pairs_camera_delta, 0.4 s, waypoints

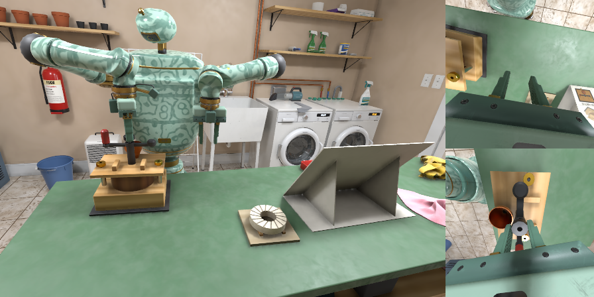R -296 -42 724, -6 92 38, 41 37 -83, 31. L -52 -30 821, -6 92 38, 98 -1 18, 40. Base. Camera 493, 6 -92 -39

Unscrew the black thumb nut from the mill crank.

R: position x=-1 y=+1 z=+0 rotation rx=+3.4 ry=-47.5 rz=-19.4 grip=-31 | L: position x=+0 y=+0 z=+0 | base forward=+0 left=+0 turn_left=+0.0
